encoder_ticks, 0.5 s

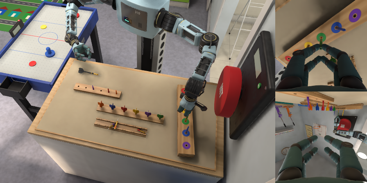R joints 42 74 -72 112 15 39 -42, 453 -124 160, 34 94 8, -94 34 0, 15, tips 19 -16 131, 19 16 131, -19 16 131, -19 -16 131. L joints 121 78 -121 73 96 -92 168, 441 563 148, -2 -1 -100, 100 -8 -2, 0, tips 19 7 131, 19 -9 131, -19 -5 130, -19 5 130. Torso joints 644. Base. Camera 1066 700 1142, -48 -34 -81, -58 82 0
2526,2887,1232,3319,2213,2491,1568,15,19,-16,131,19,16,131,-19,16,131,-19,-16,131,3422,2938,673,2875,3146,997,3963,0,19,7,131,19,-9,131,-19,-5,130,-19,5,130,644,0,0,2048

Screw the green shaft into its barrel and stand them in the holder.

2526,2886,1232,3319,2213,2491,1568,16,19,-16,131,19,16,131,-19,17,131,-19,-16,130,3410,2943,671,2878,3151,1013,3961,0,19,-6,125,19,16,117,-19,15,118,-19,-13,118,644,0,0,2048
